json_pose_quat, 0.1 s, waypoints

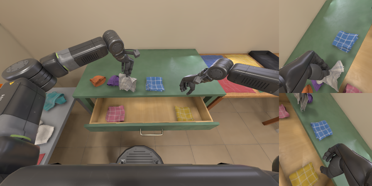R 443 -285 944, -18 -7 -98, 85 49 -19, 22, tips 15 29 124, 21 65 125, 4 65 125, -13 66 122, -28 68 109. L 526 68 1009, -21 10 -97, -87 43 23, 0, tips 13 -38 126, 20 -51 126, 3 -53 127, -13 -47 122, -28 -49 109. Base. Head 0 52. Camera 75 -1 1417, 60 0 -80, 0 -100 0
{"right": {"position": [0.443, -0.285, 0.944], "rotation": [0.059, -0.501, -0.860, 0.076], "gripper": 0.022, "thumb": [0.015, 0.029, 0.124], "index": [0.021, 0.065, 0.125], "middle": [0.004, 0.065, 0.125], "ring": [-0.013, 0.066, 0.122], "little": [-0.028, 0.068, 0.109]}, "left": {"position": [0.526, 0.068, 1.009], "rotation": [0.064, 0.525, -0.843, -0.099], "gripper": 0.000, "thumb": [0.013, -0.038, 0.126], "index": [0.020, -0.051, 0.126], "middle": [0.003, -0.053, 0.127], "ring": [-0.013, -0.047, 0.122], "little": [-0.028, -0.049, 0.109]}, "base": [0.000, 0.000, 0.000], "head": [-0.001, 0.907]}

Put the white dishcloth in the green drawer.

{"right": {"position": [0.463, -0.270, 0.949], "rotation": [0.056, -0.540, -0.837, 0.068], "gripper": 0.021, "thumb": [0.015, 0.028, 0.124]}, "left": {"position": [0.496, 0.098, 1.009], "rotation": [0.049, 0.402, -0.908, -0.104], "thumb": [0.019, -0.073, 0.110], "index": [0.019, -0.033, 0.118], "middle": [0.005, -0.041, 0.121], "ring": [-0.013, -0.048, 0.122], "little": [-0.028, -0.050, 0.109]}, "head": [-0.004, 0.906]}
